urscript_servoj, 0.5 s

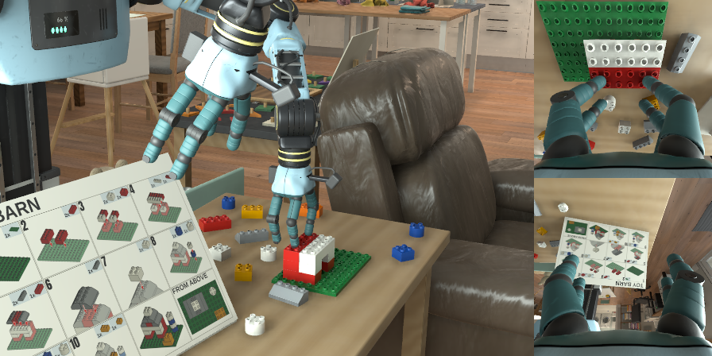R joints 106 23 -116 51 120 -107 108, 532 -235 380, -39 -4 -92, 10 -99 0, 112, tips 19 -66 131, 19 66 131, -19 66 131, -19 -66 131. L joints 58 58 -96 105 62 -64 150, 393 251 80, 1 0 -100, 9 -100 0, 47, tips 19 33 132, 19 -30 132, -19 -32 131, -19 32 131. Torso joints 792. Base. Camera 1071 -957 626, -50 81 -30, 85 52 1
servoj([1.8452, 0.4094, -2.0167, 0.8837, 2.0999, -1.8646, 1.8772]) # right
rq_move(0) # right
set_thumb([0.019, -0.066, 0.131]) # right
set_index([0.019, 0.066, 0.131]) # right
set_middle([-0.019, 0.066, 0.131]) # right
set_ring([-0.019, -0.066, 0.131]) # right
servoj([1.0079, 1.0084, -1.6671, 1.8283, 1.0875, -1.1103, 2.6129]) # left
rq_move(147) # left
set_thumb([0.019, 0.033, 0.132]) # left
set_index([0.019, -0.030, 0.132]) # left
set_middle([-0.019, -0.032, 0.131]) # left
set_ring([-0.019, 0.032, 0.131]) # left
set_torso([0.792])
set_base([0.000, 0.000, 0.0000])

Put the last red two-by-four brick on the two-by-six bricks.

servoj([1.8484, 0.4147, -2.0163, 0.8944, 2.1003, -1.8626, 1.8820]) # right
servoj([1.0185, 1.2436, -1.7069, 2.1065, 1.0381, -1.1181, 2.2356]) # left
rq_move(140) # left
set_thumb([0.019, 0.034, 0.131]) # left
set_index([0.019, -0.033, 0.131]) # left
set_ring([-0.019, 0.033, 0.131]) # left
set_base([0.000, 0.000, -0.0002])
